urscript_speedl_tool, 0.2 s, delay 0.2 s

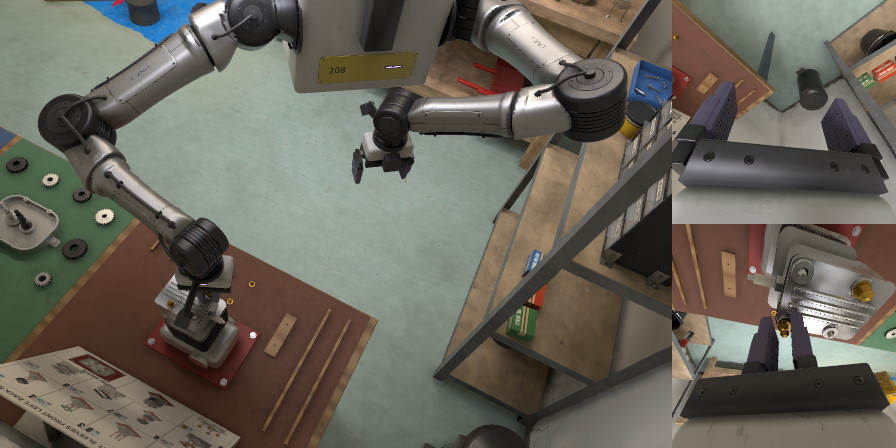R -140 914 415, 1 100 0, -100 1 3, 17. L 194 845 685, 0 100 0, 98 0 22, 94. Base. Camera 1164, 10 84 54, 99 -12 0

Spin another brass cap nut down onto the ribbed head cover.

speedl(in_tool([0.000, 0.000, 0.000, 0.00, 0.00, 0.00]), a=5) # right
rq_move(230) # right
speedl(in_tool([0.000, 0.000, 0.000, 0.00, 0.00, 0.00]), a=5) # left
rq_move(0) # left
set_base([0.000, 0.000, 0.00])
